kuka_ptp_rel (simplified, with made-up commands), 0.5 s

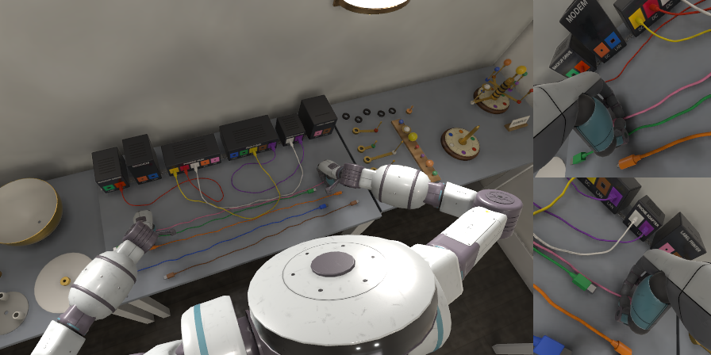R joints 51 73 -67 114 29 -48 54, 560 -402 1, -6 -11 -99, 99 9 -7, 0, tips 24 48 132, 28 68 135, 9 54 86. L joints 34 64 -45 117 24 -63 56, 564 361 1, -7 10 -99, -100 -7 6, 0, tips 24 -49 132, 28 -69 135, 9 -54 85. Torso joints 518. Base. Camera 52 148 1269, 42 -21 -88, -33 -94 7

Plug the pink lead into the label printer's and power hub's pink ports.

R: PTP_REL {A1 5.46, A2 1.59, A3 -0.28, A4 -2.31, A5 15.07, A6 5.66, A7 -21.19}
R: SET_thumb({thumb_x -0.8, thumb_y -1.7, thumb_z 1.3})
R: SET_index({index_x -0.6, index_y 1.1, index_z 1.1})
R: SET_middle({middle_x 0.0, middle_y 0.0, middle_z -1.5})
L: PTP_REL {A1 6.36, A2 -1.90, A3 -1.39, A4 0.74, A5 7.84, A6 1.25, A7 -14.13}
L: SET_thumb({thumb_x -1.0, thumb_y 3.0, thumb_z 1.2})
L: SET_index({index_x -1.0, index_y -3.3, index_z 1.3})
L: SET_middle({middle_x 0.0, middle_y -0.3, middle_z 0.5})
